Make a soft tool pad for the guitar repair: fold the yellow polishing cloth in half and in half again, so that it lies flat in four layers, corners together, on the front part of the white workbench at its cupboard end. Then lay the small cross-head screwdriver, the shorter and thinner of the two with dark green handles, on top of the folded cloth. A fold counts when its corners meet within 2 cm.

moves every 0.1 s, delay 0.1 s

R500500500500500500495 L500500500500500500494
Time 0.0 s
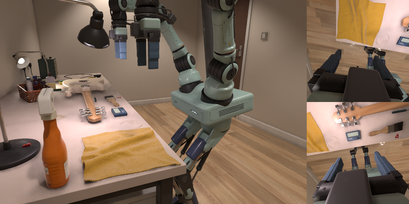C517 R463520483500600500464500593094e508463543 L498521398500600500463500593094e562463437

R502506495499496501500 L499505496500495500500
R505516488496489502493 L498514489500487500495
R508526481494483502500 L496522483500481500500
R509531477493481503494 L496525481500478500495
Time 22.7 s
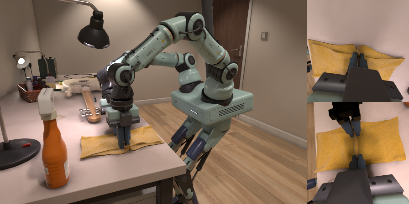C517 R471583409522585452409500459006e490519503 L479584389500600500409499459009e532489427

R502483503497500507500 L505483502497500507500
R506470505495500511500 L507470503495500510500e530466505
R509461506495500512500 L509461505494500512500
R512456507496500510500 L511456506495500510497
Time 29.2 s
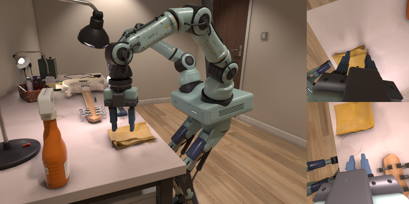C517 R466568455517588455406500465020e483487545 L480569389501600500401501512052e538484427

R473493560503500500500 L515492493500522500506
R470496558502500501500 L515493492500522500500
R467498557502500501500 L515493492500522500507
R465500556 L515493493501522500500
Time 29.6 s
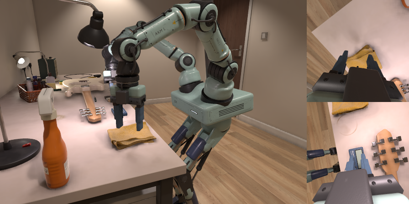C517 R455566477516589458406501466020e484484558 L486566386501600500408501538065e543481425

R463501555 L515492493500522500506
R462502554501500501500 L515492493500522500500
R462502554502501501500 L515493492500522500506
R462503554 L515493492500521500500
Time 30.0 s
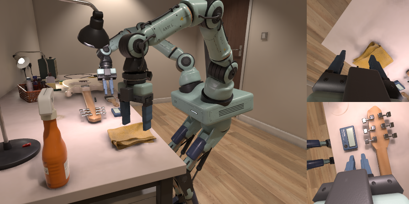C517 R441566496515590459406500466020e484486567 L491563384501600500422501562077e548478425

R462503554e494516519 L515493492500521500507
R461503554501500500500e492519517 L515492493500522500500
R461503554502500501500e492520514 L515492493500522500506
R462502553 L516492492500522500500
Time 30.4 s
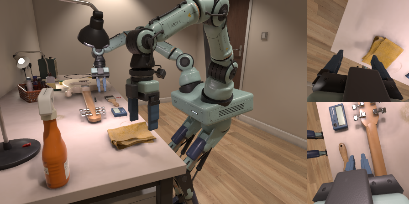C517 R427567515515591460406500466020e481492573 L497561381500600499441501581090e552476424

R463503552 L513494493501518500500
R465503549501501501500 L508497496501511500500
R472503539
R484502523 L500500500500501500500
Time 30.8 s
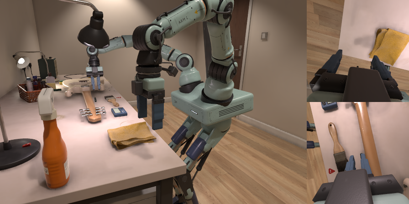C517 R415568533513591461406500467020e478500576 L500559379500600500455500590090e554476424

hold
hold
hold
L495505509501507500494
L489511519502514501500
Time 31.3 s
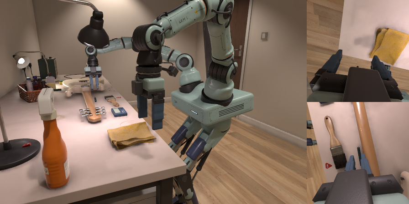C517 R413568535513591461406500467020e477501576 L500559379500600500456500590090e554476424

L484516528503520501494
L483516530503521501500
L483517530503522500494
L483517531504522500500
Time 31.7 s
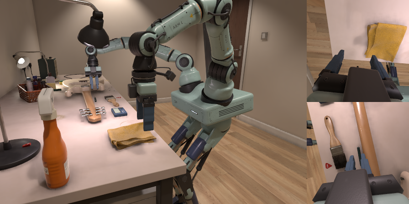C517 R413568535513591461406500467020e477501576 L495564388500600503478497597073e552477424

L483518531504523500494
L484519529504522501500
L486525525503518501494
L489529519502513501500e489514492
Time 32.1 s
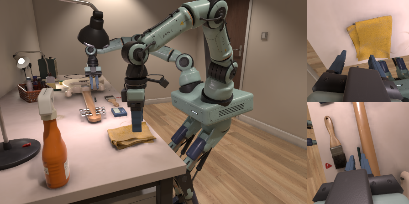C517 R413568535513591461406500467020e477501576 L489571399501600508506492600061e548480424

L494529511501508500500
L498525504
L500520500
L500515500
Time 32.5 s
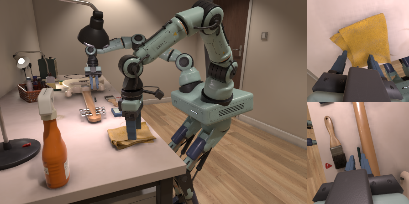C517 R413568535513591461406500467020e477501576 L486581403502600509515491598061e545484421

hold
hold
L500502499500500500497
L500502498
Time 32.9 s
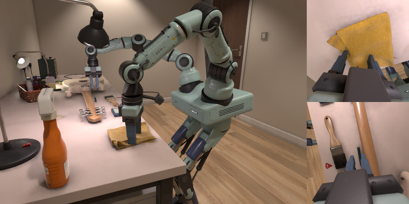C517 R413568535513591461406500467020e477501576 L486583403501600509515491598059e544485421

L500502498501500500497
hold
hold
hold
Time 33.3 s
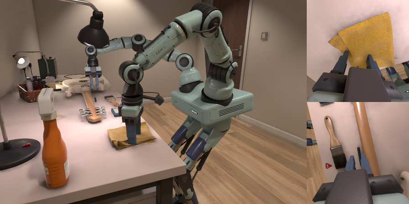C517 R413568535513591461406500467020e477501576 L486584402501600509515491598055e544485420

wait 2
L501502500500500500500
L501502500499500500500
L501502499
L500502498
hold
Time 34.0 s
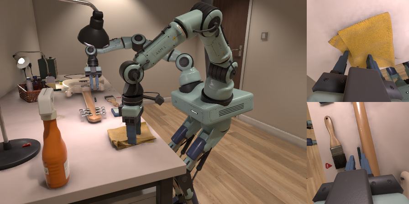C517 R413568535513591461406500467020e477501576 L486584402501600508516492598055e544485421

L500502498500499499496
hold
hold
hold
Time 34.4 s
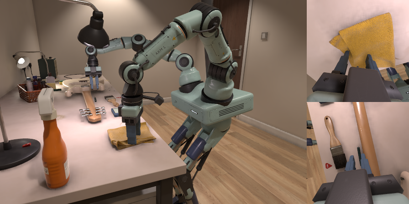C517 R413568535513591461406500467020e477501576 L486584402501600508515492599051e544485421

hold
L501502500
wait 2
L501502500500500500500
L501503500499500500500
L501503499
L500503497
hold
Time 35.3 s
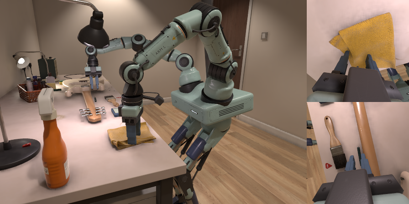C517 R413568535513591461406500467020e477501576 L486584402501600506515494599051e544485421

hold
L501502499
L501502499500500500494
hold
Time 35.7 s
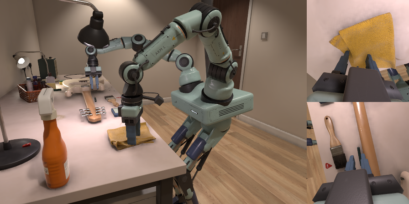C517 R413568535513591461406500467020e477501576 L486584401501600506515494599050e544485421

hold
L501502500
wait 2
L501495499
L501486497501499499504
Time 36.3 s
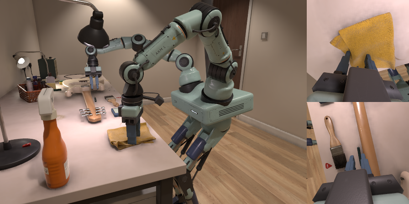C517 R413568535513591461406500467020e477501576 L486584401501600506515494599045e544485421

L502472492500497499500
L505462485499495500515
L512462477498489500500
L519467469498483500514
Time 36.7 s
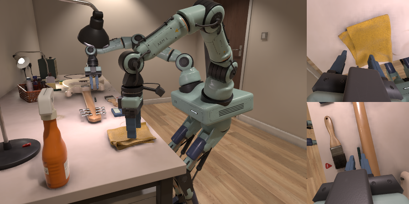C517 R413568535513591461406500467020e477501576 L488572397500600505509495599064e548480422

L524473465497478500500
L525474464497478500512
L524476466497479499500
L521479471497482499500
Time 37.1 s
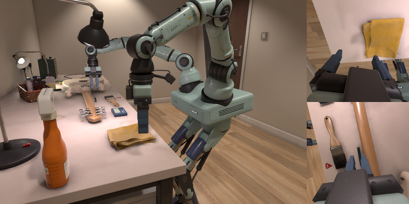C517 R413568535513591461406500467020e477501576 L496563384500600502483498598090e553476423

L514487480498487500500
L507494491499494500500
hold
hold
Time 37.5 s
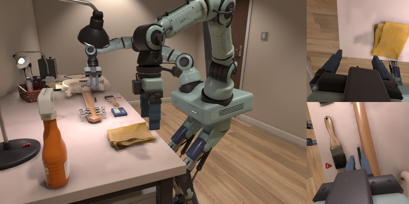C517 R413568535513591461406500467020e477501576 L500559379500600500472500596090e555475423

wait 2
R500508499
R500517498
R501526498
R500529499
